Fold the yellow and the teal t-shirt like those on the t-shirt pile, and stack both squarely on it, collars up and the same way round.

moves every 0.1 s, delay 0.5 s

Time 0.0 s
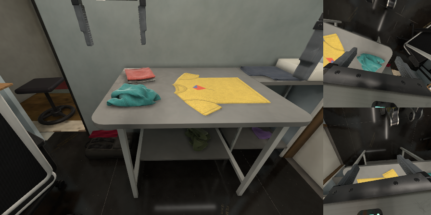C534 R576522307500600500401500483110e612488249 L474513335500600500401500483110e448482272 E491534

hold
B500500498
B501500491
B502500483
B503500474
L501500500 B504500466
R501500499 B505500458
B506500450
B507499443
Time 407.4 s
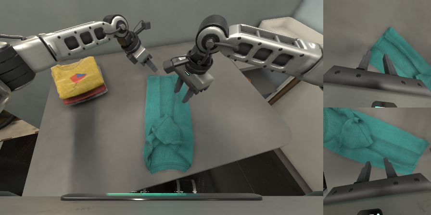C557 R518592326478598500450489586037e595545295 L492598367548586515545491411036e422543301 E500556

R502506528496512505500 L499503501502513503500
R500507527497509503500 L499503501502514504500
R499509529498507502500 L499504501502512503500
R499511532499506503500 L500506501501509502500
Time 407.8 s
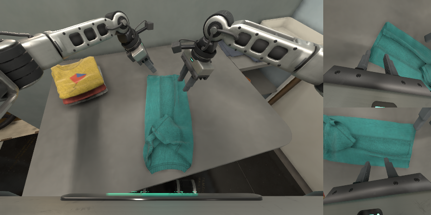C557 R521594341469595498472493596040e593547296 L491598367547588509527495404039e426543303 E500556

R497514532499505502500 L501510501
R496516530499505502500 L501511501501501501500
R495514524499504502500 L501511501
R495511517500503501500 L501509501500500500500
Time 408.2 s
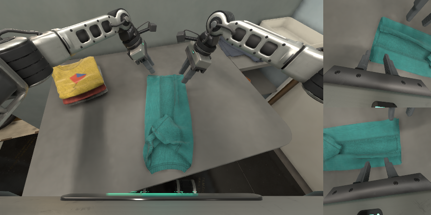C557 R521596351462593498487497599040e589548297 L491599368544590503510499400039e430543304 E500556

R497506509500502500500
R499502503
hold
hold
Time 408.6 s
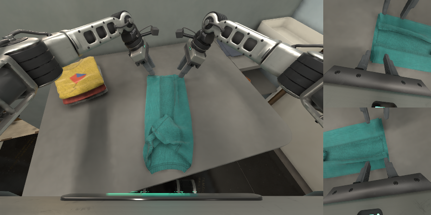C557 R520602365459591499496499600040e577549302 L491603368542591501501500400039e434544304 E500556

R501502500 L500502501
R501505500 L499505501
R501509500 L500509502
R501512500 L500512502
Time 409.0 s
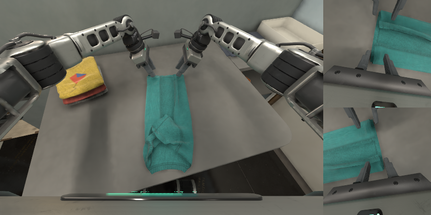C557 R519605370458591500499500600040e570549304 L491605368542591501501500400039e436545304 E500556

R501513500 L500513501
R501512500 L499512501
R500509500 L500509501
R500506501 L500507501
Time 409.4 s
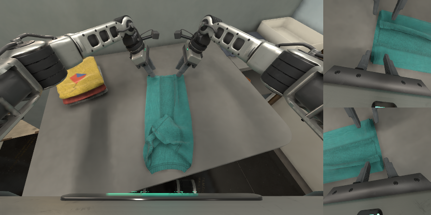C557 R519607370458591500499500600040e569549304 L491607369542591501501500400039e437546304 E500556

R500503500
R500501500
hold
hold
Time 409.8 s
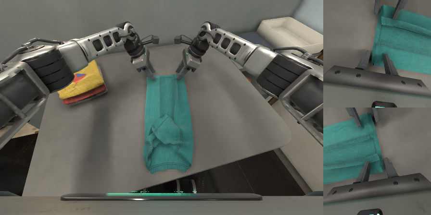C557 R519612370458591500499500600040e568551303 L491612369542591501501500400039e440548304 E500556

hold
R500501500 L501501500
R499502500 L501502500
hold
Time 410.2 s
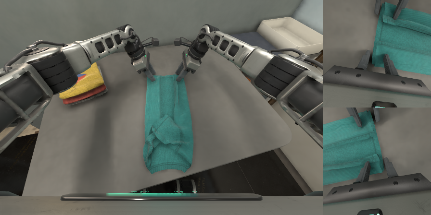C557 R519613370458591500499500600040e567551303 L491613370542591501501500400039e441548304 E500556

R500501500500500500496 L500502499500500500497
R500502499 L501503499
R500502499500500500495 L501503499500500500495
R500502499 L501503498
R499502499500500500496 L500503498500500500496
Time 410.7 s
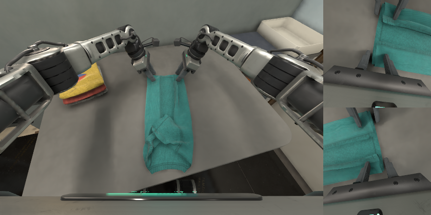C557 R519613370458591500499500600040e567551303 L491614370542591501501500400039e441548304 E500556

R499503498 L500503498
R500503498500500500496 L500504498500500500496
R500503498 L500504498
R500503498500500500496 L500504498500500500496
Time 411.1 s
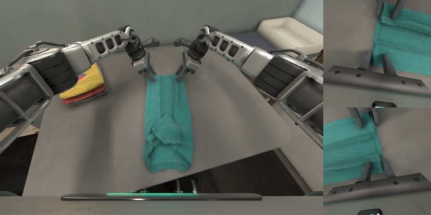C557 R519613370458591500499500600032e567552303 L491614369542591501501500400032e440548304 E500556

R500503498 L500504498
R500503498500500500496 L500504498500500500496
R500503498
R500503498500500499496 L500504498500500501496
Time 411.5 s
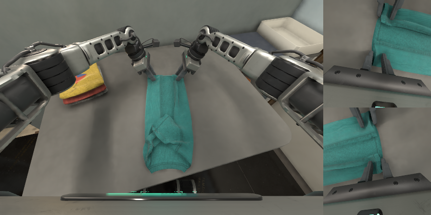C557 R519613369458591500499500600024e568552303 L491614368543590501501500400024e439549304 E500556

R500503498 L500504497
R500503498499500500496 L500504498500500500497
L500505498
R500503498500500500497 L499505498499500500497
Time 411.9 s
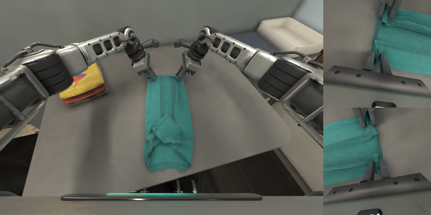C557 R519613368457590500499499600017e569552303 L491614368543590501501500400016e438549304 E500556

R500503497 L499504497
hold
R501503498 L500504498500500501500
R501503497 L500504497
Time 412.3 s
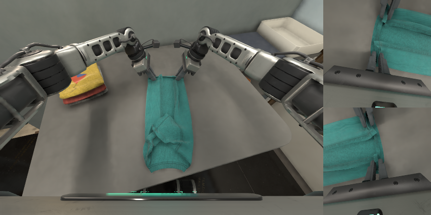C557 R519613368458591500499500600009e570553302 L492614367543590501501501400009e437549304 E500556

R500503498499500499490 L499504498500500501490
hold
hold
R501503500500500500500
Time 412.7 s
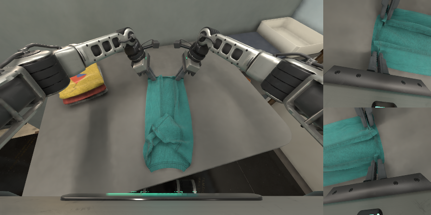C557 R519613367457590500499499600006e572553302 L492614366543590501501500400005e436549303 E500556

hold
hold
R500501500 L499502499
R501498499 L499499499
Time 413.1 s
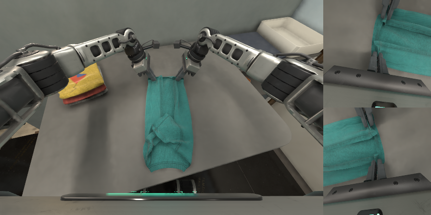C557 R519613366458591500499500600005e572553302 L492614366543590501502501400004e435549303 E500556

R501493499 L499493499499500500500
R501488499499500500500 L499488499498500500500
R500485499 L499485499
R500485498499500500500 L500486498
R500486497 L500486497499500500500
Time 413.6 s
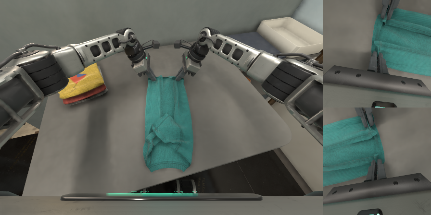C557 R519613366457591500499500600005e573553302 L492614366543591501501500400004e434549303 E500556

R500487497499500500500 L500487496
R500490497 L500490496
R500493497 L500493497
hold
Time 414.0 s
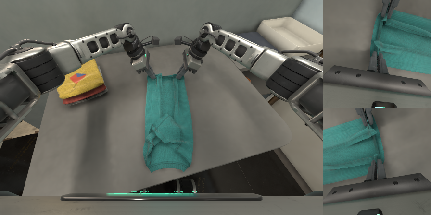C557 R519609366458591499499501600004e574551302 L491609365542591499501499400004e433547303 E500556

R500499500 L500499500
hold
hold
hold
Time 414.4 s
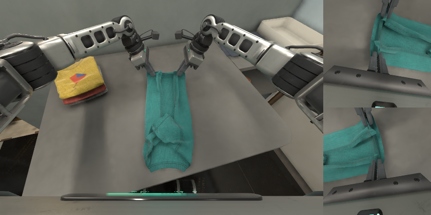C557 R519603364458591498499502600004e577549302 L491603363542591498501498400004e430544304 E500556

hold
R500495497 L500494498
R500489494499500500500 L500488495499501501500
R500483491 L500482492
R500480489499500500500 L501480488499500500500
R500477485499500500500 L501477485
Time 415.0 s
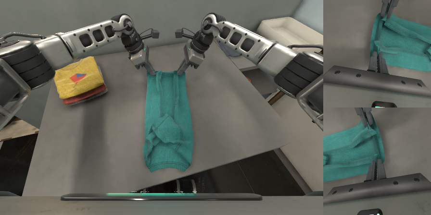C557 R519602364458591498499502600004e577549302 L491603363542591498501498400004e430544304 E500556

R500476481498500500500 L501475481499500500500
R500477478 L500476478498500500500
R500479476498500500500 L500478477
R500481475498500501500 L501481475498501500500
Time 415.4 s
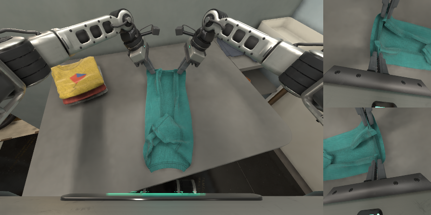C557 R519597361458591497499503600004e581547301 L491597361542591497501497400004e426541303 E500556

R500482474 L501483473498501500500
R501484472498500500500 L500485472498500500500
R500487471 L500487471498500500500
R500491470498499500500 L500490470498500500500
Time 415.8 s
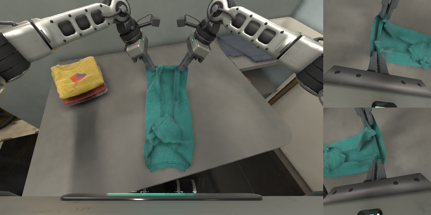C557 R519587352458591495499505600004e588544299 L492587352542591496501495400004e418537301 E500556

R501494469 L500493469498500500500
R500496468498500500500 L501496469
R500497468498500500500 L501498468498500500500
R500498468498500500500 L500499468
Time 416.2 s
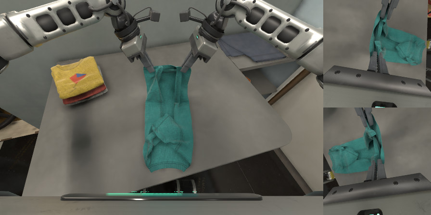C557 R519579340458590493499507600004e595543295 L492579340542591494501493400004e412534299 E500556

R500499468498500500500 L500499468498500500500
R500500468498500500500 L500499468
R501500469 L500500468498501499500e492498494
R501502469498500500500 L501502468
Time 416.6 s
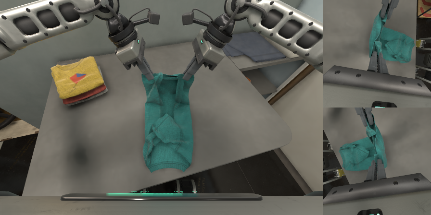C557 R520577326458590491499509600004e602543291 L492577326542591492501491400004e406534296 E500556

R500504468 L500504469498500500500
R500507469498500500500 L500508470
R500511471498500500500 L500511470498500500500
R500512474 L501512473
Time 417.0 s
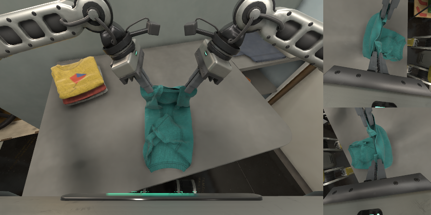C557 R520576312458590489499511599004e607543287 L492576312542590490501489401004e401534292 E500556

R500512477498500500500 L500512477498500500500
R500511482 L500511482
R501509487 L500508488
R501504493 L500505493
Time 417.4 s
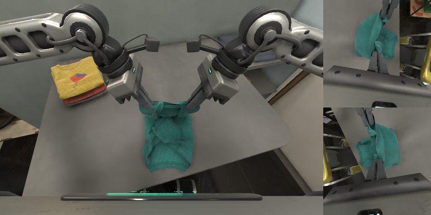C557 R520579299458590487499514599004e610545282 L493579298542590488501487401004e399536290 E500556

R500501498
hold
hold
hold
